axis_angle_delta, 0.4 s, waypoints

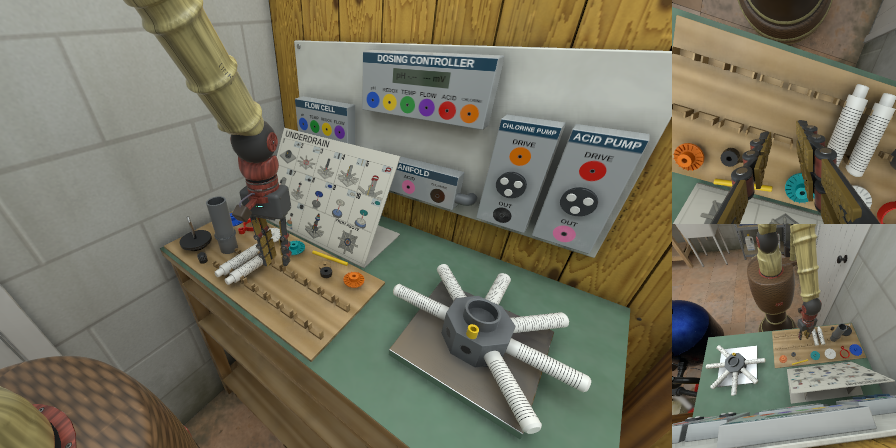R 558 51 98, 1 -1 -100, -13 99 -1, 31. Base. Camera 112 -348 571, 73 39 -56, 45 -89 -3

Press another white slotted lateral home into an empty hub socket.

position: -1.1 9.9 -0.9; rotation: 0.05 0.00 -1.00 19.4
base: 0.0 0.0 0.0
